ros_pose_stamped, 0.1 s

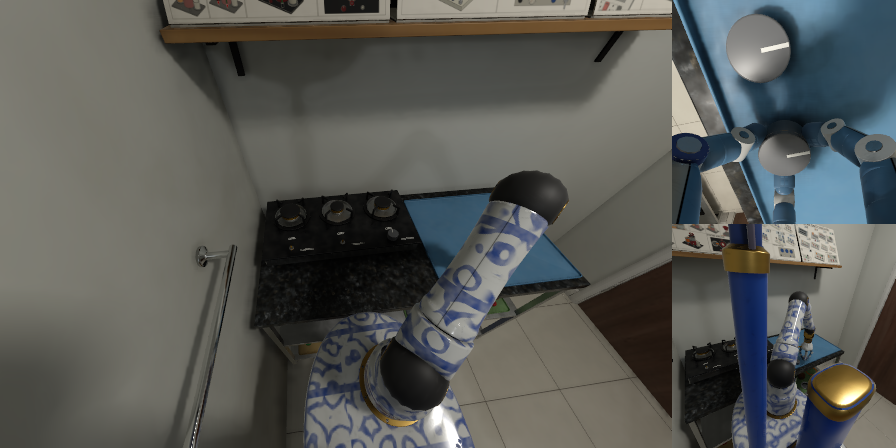R 331 -410 29, 0 -1 -100, 74 -67 0, 32, tips 0 -23 145, 21 12 145, -21 12 146. Base. Camera 17 140 761, 64 -8 -76, -13 -99 0
pose: {position: {x: 0.3312, y: -0.4099, z: 0.0285}, orientation: {x: 0.915, y: 0.404, z: -0.003, w: 0.002}}
gripper: {position: 0.0317}
thumb: {thumb_x: 0.0000, thumb_y: -0.0233, thumb_z: 0.1452}
index: {index_x: 0.0208, index_y: 0.0121, index_z: 0.1455}
middle: {middle_x: -0.0208, middle_y: 0.0124, middle_z: 0.1455}
base: {forward: 0.0000, left: 0.0000, turn_left: 0.000}

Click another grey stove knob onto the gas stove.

pose: {position: {x: 0.3380, y: -0.3897, z: 0.0533}, orientation: {x: 0.915, y: 0.404, z: -0.004, w: 0.001}}
gripper: {position: 0.0172}
thumb: {thumb_x: 0.0000, thumb_y: 0.0045, thumb_z: 0.1291}
index: {index_x: -0.0147, index_y: -0.0087, index_z: 0.1197}
middle: {middle_x: 0.0144, middle_y: -0.0086, middle_z: 0.1199}
base: {forward: 0.0000, left: 0.0001, turn_left: 0.000}
